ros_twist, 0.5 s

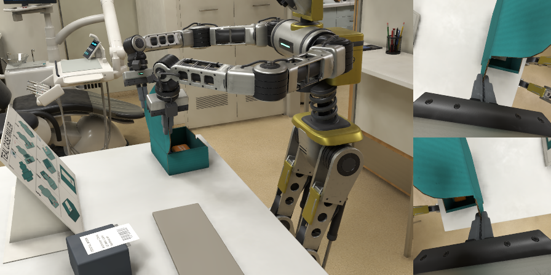R 571 -148 1018, -5 31 -95, 99 10 -1, 2. L 535 128 1018, 3 -31 -95, -99 -15 1, 2. Base. Camera 700 1446 1502, -19 -91 -36, -97 23 -5

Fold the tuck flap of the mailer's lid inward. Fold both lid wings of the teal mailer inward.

right_twist: {linear: {x: -0.028, y: 0.004, z: -0.002}, angular: {x: 0.00, y: -0.03, z: -0.67}}
right_gripper: {position: 0.000}
left_twist: {linear: {x: -0.028, y: -0.011, z: 0.000}, angular: {x: 0.01, y: -0.03, z: 0.73}}
left_gripper: {position: 0.000}
cmd_vel: {linear: {x: 0.000, y: 0.000}, angular: {z: 0.000}}
